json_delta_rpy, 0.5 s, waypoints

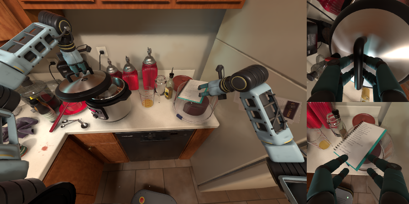R 591 -181 285, 62 18 -76, 27 -96 0, 43, tips 19 -30 131, 19 30 131, -19 30 131, -19 -30 131. L 555 487 347, 14 22 -97, -55 -80 -26, 0, tips 18 5 130, 19 -4 129, -19 -4 129, -19 6 130. Base. Head 10 45. Camera 136 17 625, 69 12 -71, 17 -98 0

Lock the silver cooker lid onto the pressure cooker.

{"right": {"position": {"x": -0.8, "y": -0.3, "z": 0.5}, "rotation": {"roll": 0.1, "pitch": 0.0, "yaw": 0.0}, "thumb": {"thumb_x": 0.0, "thumb_y": -0.2, "thumb_z": 0.0}, "index": {"index_x": 0.0, "index_y": 0.1, "index_z": 0.3}, "middle": {"middle_x": 0.0, "middle_y": -0.1, "middle_z": 0.1}, "ring": {"ring_x": 0.0, "ring_y": 0.1, "ring_z": 0.1}}, "left": {"position": {"x": 55.5, "y": -68.0, "z": 1.2}, "rotation": {"roll": 0.3, "pitch": -0.3, "yaw": 19.9}, "thumb": {"thumb_x": 0.0, "thumb_y": -20.0, "thumb_z": -12.0}, "index": {"index_x": 0.0, "index_y": 29.6, "index_z": -22.1}, "middle": {"middle_x": 0.0, "middle_y": 29.9, "middle_z": -22.9}, "ring": {"ring_x": 0.0, "ring_y": -33.0, "ring_z": -27.0}}, "base": {"forward": 0.0, "left": -0.1, "turn_left": 0.0}, "head": {"pan": -0.1, "tilt": 0.0}}
